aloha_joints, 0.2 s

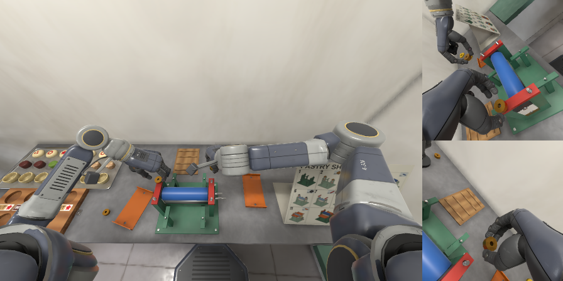R joints 25 84 -96 119 44 -81 81, 407 -7 1042, 1 0 -100, 95 30 1, 19, tips 15 29 124, 24 63 125, 6 63 125, -10 42 56, -22 42 51. L joints 73 58 -75 110 95 -93 -56, 360 205 1045, 2 -1 -100, 0 100 -1, 37, tips 15 -20 124, 23 -73 125, 6 -73 125, -10 -41 66, -21 -39 60. Torso joints 669. Base. Head 0 48. Camera 112 1 1528, 67 0 -75, 0 -100 0
[1.282, 1.014, -1.303, 1.921, 1.663, -1.622, -0.983, 0.39, 0.015, -0.020, 0.124, 0.023, -0.073, 0.125, 0.006, -0.073, 0.125, -0.010, -0.041, 0.066, -0.021, -0.039, 0.060, 0.430, 1.462, -1.680, 2.075, 0.774, -1.406, 1.417, 0.20, 0.015, 0.029, 0.124, 0.024, 0.063, 0.125, 0.006, 0.063, 0.125, -0.010, 0.042, 0.056, -0.022, 0.042, 0.051, 0.669, 0.000, 0.000, 0.000, 0.002, 0.839]

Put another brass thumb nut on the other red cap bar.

[1.275, 1.024, -1.291, 1.921, 1.674, -1.626, -0.974, 0.40, 0.015, -0.020, 0.124, 0.023, -0.073, 0.125, 0.006, -0.073, 0.125, -0.010, -0.041, 0.066, -0.022, -0.039, 0.059, 0.464, 1.498, -1.651, 2.180, 0.840, -1.360, 1.322, 0.04, 0.018, 0.056, 0.114, 0.022, 0.050, 0.121, 0.006, 0.050, 0.120, -0.010, 0.041, 0.057, -0.021, 0.041, 0.051, 0.665, 0.000, 0.000, 0.000, 0.002, 0.839]
